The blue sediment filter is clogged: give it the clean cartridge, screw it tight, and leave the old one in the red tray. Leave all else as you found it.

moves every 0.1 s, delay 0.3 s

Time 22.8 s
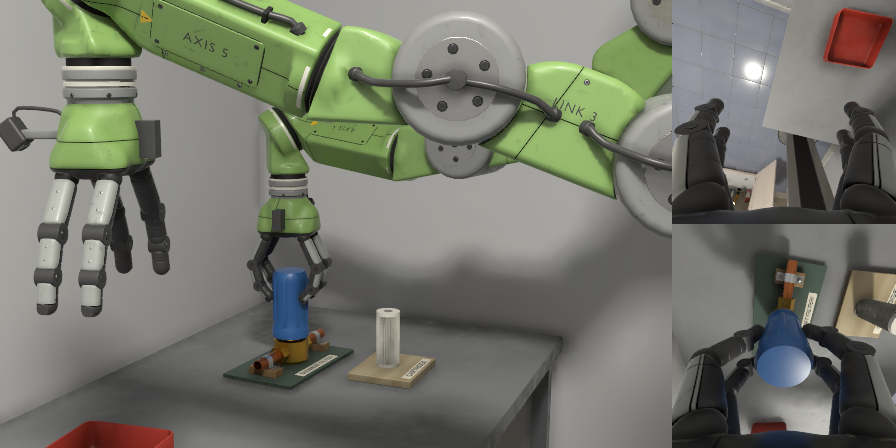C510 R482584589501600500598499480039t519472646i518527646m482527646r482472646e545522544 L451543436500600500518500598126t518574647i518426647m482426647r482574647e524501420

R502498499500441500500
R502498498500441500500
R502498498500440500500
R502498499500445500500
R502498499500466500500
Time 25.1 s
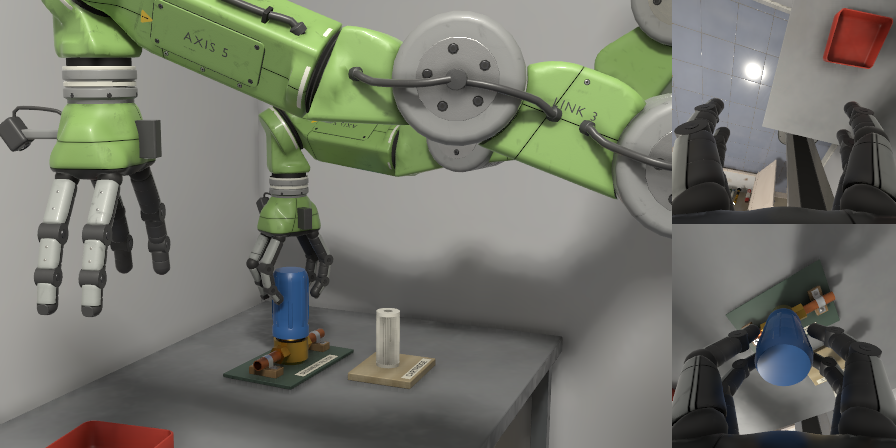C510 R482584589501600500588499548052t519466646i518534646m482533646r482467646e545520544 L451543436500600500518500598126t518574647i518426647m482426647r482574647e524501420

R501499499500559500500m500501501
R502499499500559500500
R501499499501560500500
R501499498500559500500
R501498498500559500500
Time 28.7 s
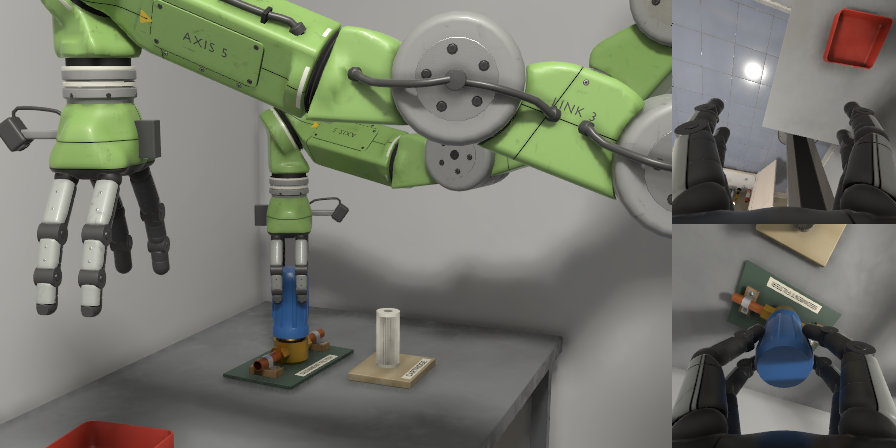C510 R482584589500600499513499401039t519472646i518528646m482528646r482472646e545526544 L451543436500600500518500598126t518574647i518426647m482426647r482574647e524501420

R502497498500441500500
R502498498500441500500r500512497
R502498498500440500500
R502497498500440500500
R502498498500441500500t500508498i500490497m500490497r500511497
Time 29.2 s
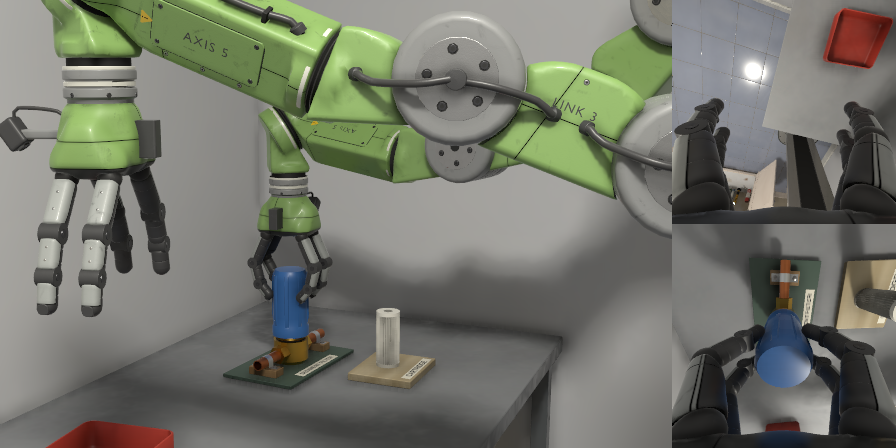C510 R482584589501600500598499479039t518472646i518527646m482527646r482472646e545522544 L451543436500600500518500598126t518574647i518426647m482426647r482574647e524501420

R502498498500441500500
R502498498500441500500
R502497498500441500500
R502497498500445500500
R502498499500465500500
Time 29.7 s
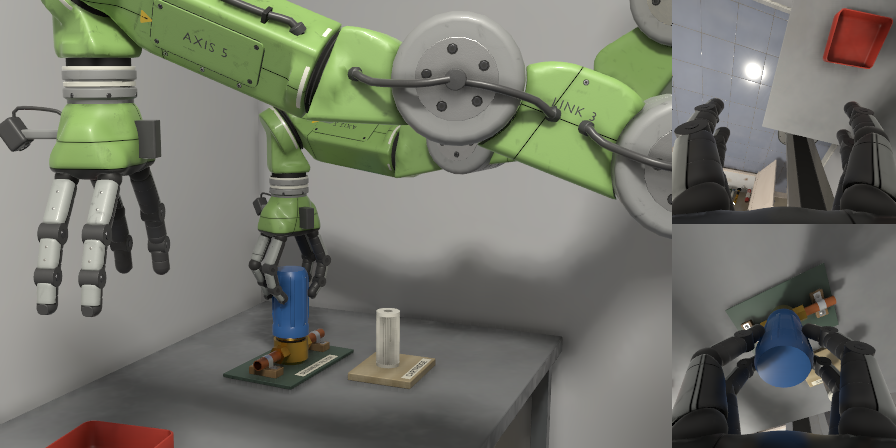C510 R482584589500600500570500572039t519472646i518528646m482527646r482472646e545520544 L451543436500600500518500598126t518574647i518426647m482426647r482574647e524501420

hold
hold
hold
Rt500504499i500494499m500494499r500505499
Rt500499500i500499500m500499500r500501500
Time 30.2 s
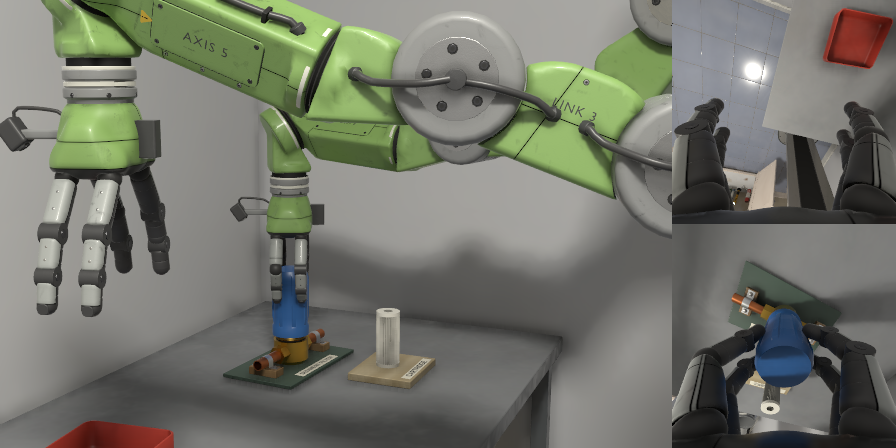C510 R482584589500600500501500600039t519473646i518528646m482528646r482473646e545517544 L451543436500600500518500598126t518574647i518426647m482426647r482574647e524501420

Ri500501500m500501500r500499500
R502498498501501500500t500498500i500502500m500502500r500499500
Rt500498500i500502500m500502500r500498500
R502498499500505500500t500497500i500503500m500503500r500497500
R502498499500526500500t500495500i500505500m500505500r500495500e497493502 Le497501500
R501499499500548500500i500505500
R501499499500557500500i500503500
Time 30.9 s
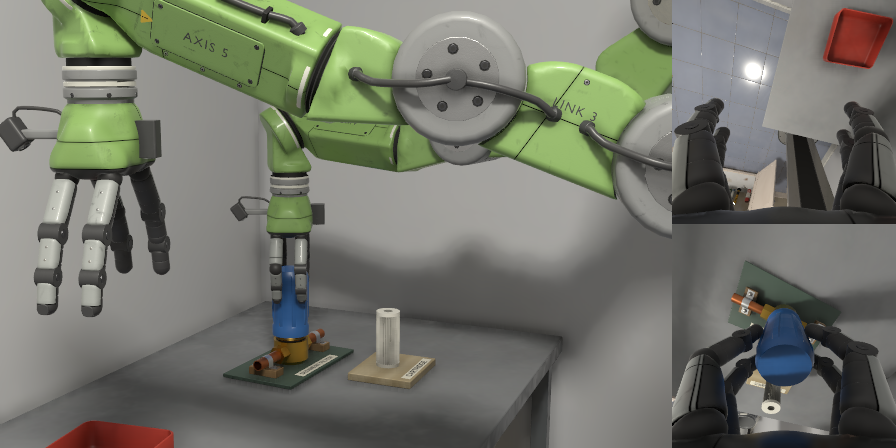C510 R482583589500600501503499600045t519470646i518531646m482530646r482470646e546517544 L451543436500600500518500598126t518574647i518426647m482426647r482574647e524501420

R501499498500559500500
R501498498501559500500t499499500
R501499498500559500500
R502499499500559501500
R502498499501559500500
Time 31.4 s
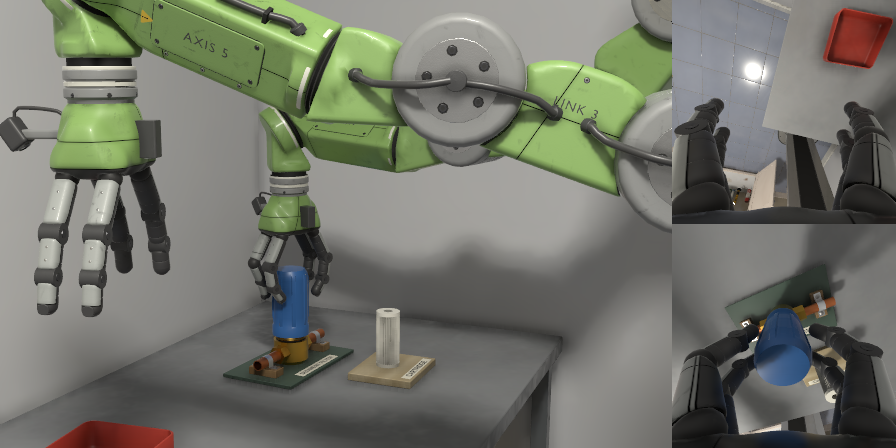C510 R482583589501600500588499548054t519465646i518535646m482535646r482466646e545519544 L451543436500600500517500598126t518574647i518426647m482426647r482574647e524501420

R502499499500560500500
R501499499500559500500
R501499499500559500500
R501499498500559500500
R501498499500559500500
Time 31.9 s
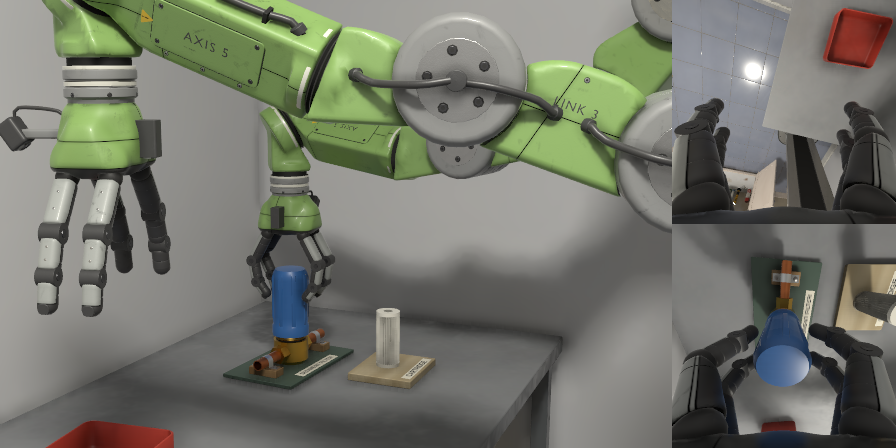C510 R482583589500600500587500451055t518465646i518535646m482535646r482466646e545522544 L451543436500600500518500598126t518574647i518426647m482426647r482574647e524501420

R501498499500559500500
R501499499500559500500
R502499498500559500500
R502498498500559500500
R501499499500559500500
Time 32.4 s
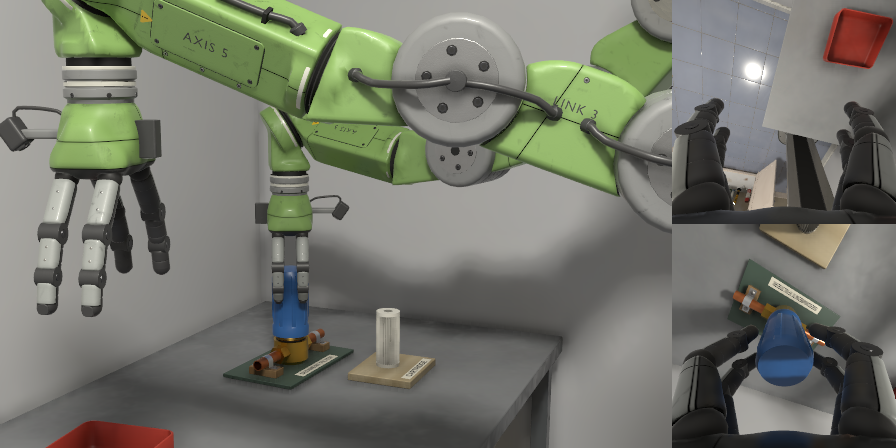C510 R482583589500600499494499400055t518465646i518535646m482535646r482466646e545525545 L451543436500600500518500598126t518574647i518426647m482426647r482574647e524501420

R501499499500559500500
R501499499500559500500
R501498499500560500500
R502498498500555500500
R502499498500534500500
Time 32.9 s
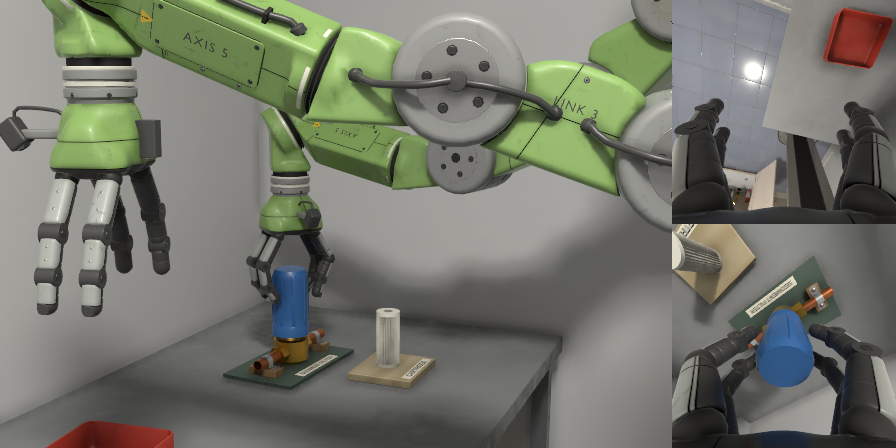C510 R482583589500600500404500473055t518465646i518535646m482535646r482466646e545527544 L451543436500600500518500598126t518574647i518426647m482426647r482574647e524501420

R501499499500512500500
R501498499
hold
Rt500502500i500498500m500497500r500502500
Rt500508500i500492500m500492500r500508500
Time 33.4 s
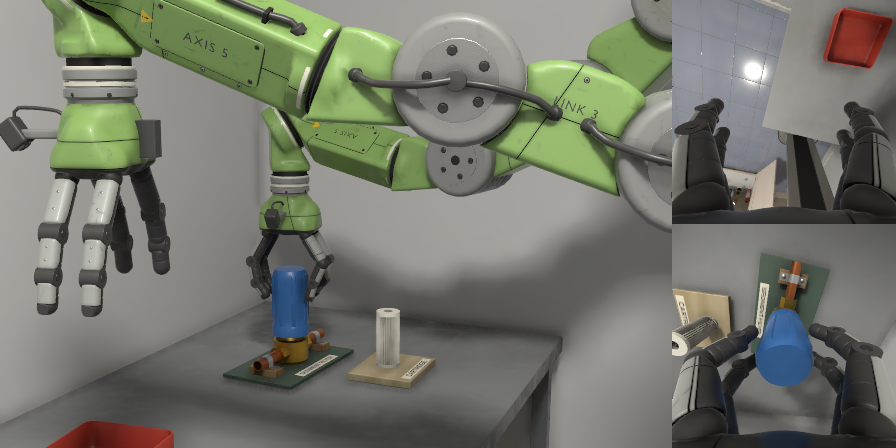C510 R482583589500600500403500526055t518465646i518535646m482535646r482466646e545528544 L451543436500600500518500598126t518574647i518426647m482426647r482574647e524501420

R502500499t500511500i500488500m500488500r500511500
R502500499501499500500t500511500i500488500m500488500r500511500
Rt500502500i500499500m500498500r500500501
R502500498500499500500t500508498i500486496m500486496r500512497
R501500499500495500500t500517494i500473490m500473490r500525491
R501500499500474500500t500523491i500465485m500464484r500534485
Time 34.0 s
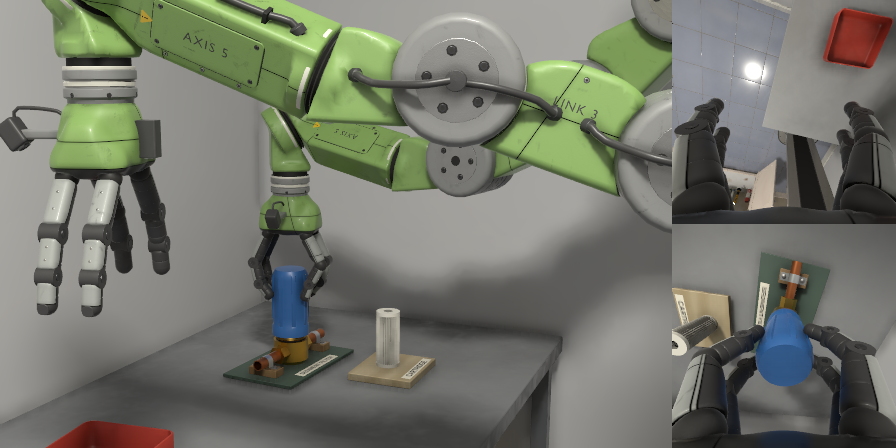C510 R482583589500600500403500525041t518472647i518529647m482529647r482472647e545528544 L451543436500600500518500598126t518574647i518426647m482426647r482574647e524501420

R502499498500452500500m500466486
R502498498500443500500m500467486r500532486
R502498498500441500500i500467487
R502498498500441500500
R502498498500441500500
